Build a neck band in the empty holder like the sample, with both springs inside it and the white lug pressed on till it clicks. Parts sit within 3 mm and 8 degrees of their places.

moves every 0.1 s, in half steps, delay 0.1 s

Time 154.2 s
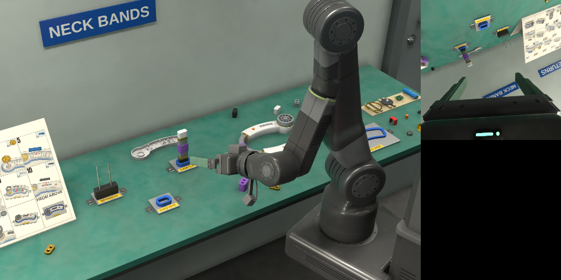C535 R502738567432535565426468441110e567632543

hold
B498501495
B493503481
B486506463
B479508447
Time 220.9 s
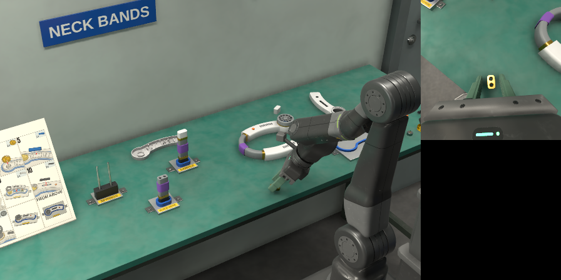C535 R550792607448584518533500594037e603674537

hold
hold
hold
hold
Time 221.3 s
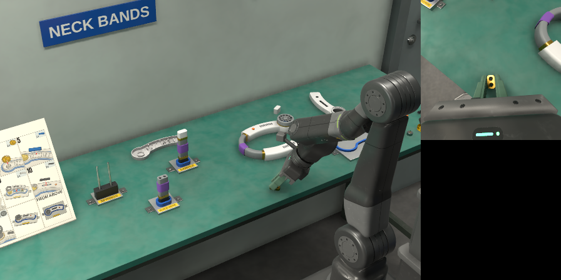C535 R550792607448584518533500594017e603674537

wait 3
R500486500
R498470499500498500500
R481448494500490500500
R457436489500480500500
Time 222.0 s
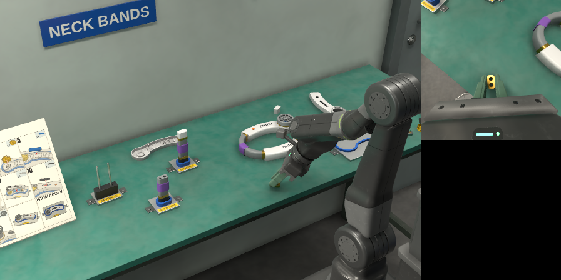C535 R549786606448584517530500595017e606674533

R427446481500474500500
R405462478500470500500
R393470475499470502500
R391472474499470502500
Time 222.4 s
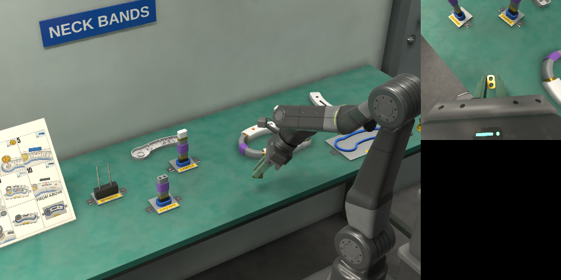C535 R530777602446584506510500599017e605674535

R394472473499470502500
R393472475499470502500
R393472475499470502500
R394472473499470502500
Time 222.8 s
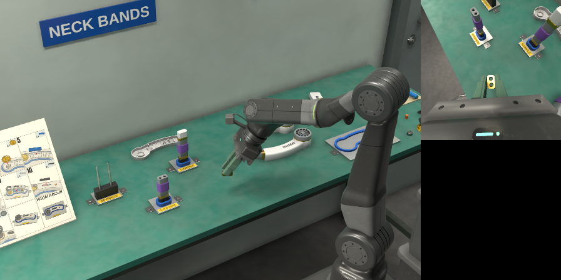C535 R508771597446584494488500599017e595675542

R394472473499470502500
R396472474499470502500
R396472474500470500500
R399472475500470500500
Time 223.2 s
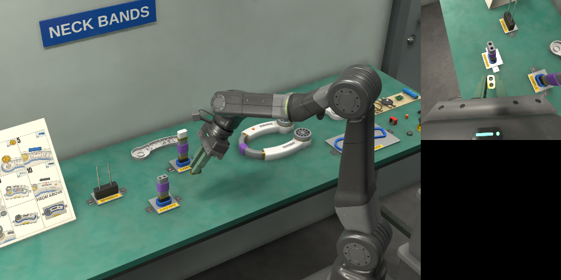C535 R485765591449584482467500594017e581677548

R411476478499474502500
R427480483499480502500
R449488486499486502500
R469498491499490502500
